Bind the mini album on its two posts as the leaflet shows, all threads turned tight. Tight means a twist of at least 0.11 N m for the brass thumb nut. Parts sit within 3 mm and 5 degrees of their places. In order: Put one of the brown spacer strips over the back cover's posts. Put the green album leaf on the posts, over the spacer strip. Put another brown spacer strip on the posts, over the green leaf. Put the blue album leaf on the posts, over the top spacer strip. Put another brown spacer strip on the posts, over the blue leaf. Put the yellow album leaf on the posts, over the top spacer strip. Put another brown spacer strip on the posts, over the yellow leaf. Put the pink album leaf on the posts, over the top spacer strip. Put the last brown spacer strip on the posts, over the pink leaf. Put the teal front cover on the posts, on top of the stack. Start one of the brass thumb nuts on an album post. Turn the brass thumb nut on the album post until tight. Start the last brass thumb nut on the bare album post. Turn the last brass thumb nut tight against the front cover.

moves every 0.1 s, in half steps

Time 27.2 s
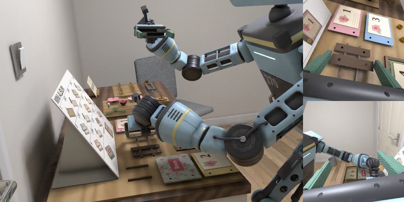C517 R503526535523508403403491476110e543575609 L484611514487564576598500517101e554593432

L555474481
L580494476
L590504471
L590504471
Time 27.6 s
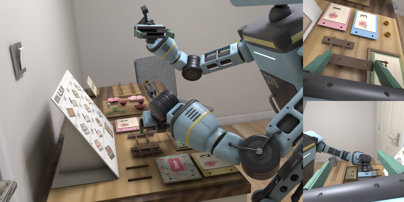C517 R503526535523508403403491476110e543575609 L499608508486564575598500518101e562598420

L591504472
L588504472
L577504476
L561502480
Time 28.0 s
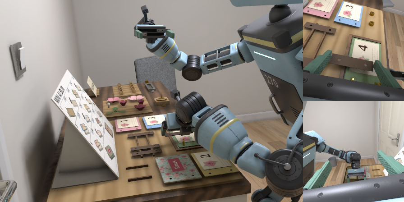C517 R504526535523508403403491476110e543575609 L518609502486564575598500517101e573602409

L546502486
L532502490
L515502494
hold
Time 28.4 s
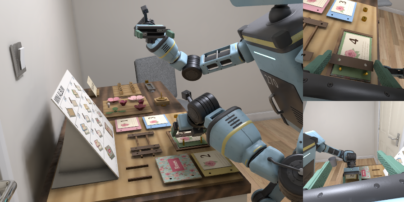C517 R504526535523508403403491476110e543575609 L525609500487565575599500517101e578602404

hold
L505500491
L510502482
L511502481
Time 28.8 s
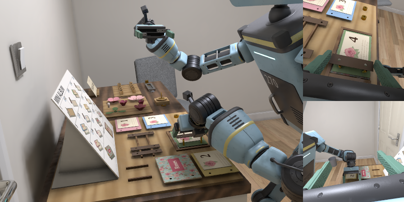C517 R503526535523508403403491476110e543575609 L526610498487565575599500517101e580602402

L510502485e516504490
L505504491
L503508497
L500510500
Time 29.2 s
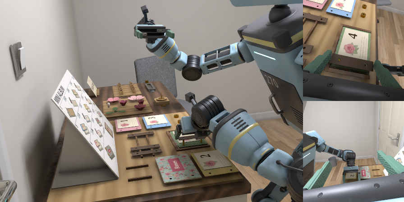C517 R503526535523508403403491476110e543575609 L528611496487565575599500517101e582603401

L500510500
L500510500
L500510500
L500508500
